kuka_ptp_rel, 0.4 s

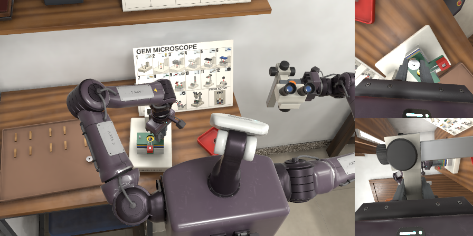R joints 39 80 -34 80 -64 79 119, 483 -348 345, 15 99 0, 0 0 -100, 30. L joints 117 19 -128 102 -56 19 31, 475 84 139, 0 -1 -100, -65 76 -1, 25. Torso joints 829. Base. Camera -357 224 1404, 58 -14 -81, -17 -98 4

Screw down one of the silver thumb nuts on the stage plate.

R: PTP_REL {A1 -0.16, A2 0.04, A3 0.25, A4 0.05, A5 -0.11, A6 0.00, A7 -0.04}
R: GRIP(0.0)
L: PTP_REL {A1 -0.56, A2 0.33, A3 0.85, A4 -0.12, A5 -0.86, A6 -0.16, A7 -51.52}
L: GRIP(0.3)
